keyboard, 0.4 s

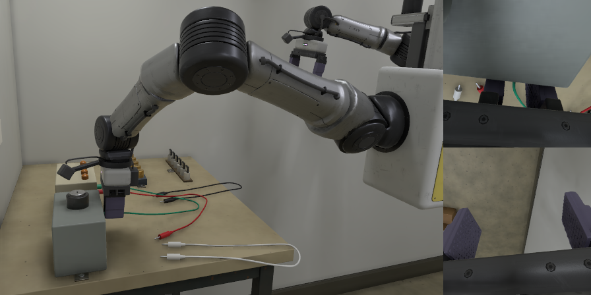R 276 47 1277, -13 99 2, -60 -10 79, 94. L -219 344 777, -5 100 -2, -36 0 93, 24. Base. Camera 405, 1 24 97, 100 -5 0

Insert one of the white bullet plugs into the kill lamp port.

L> d46 r17 s8 e4
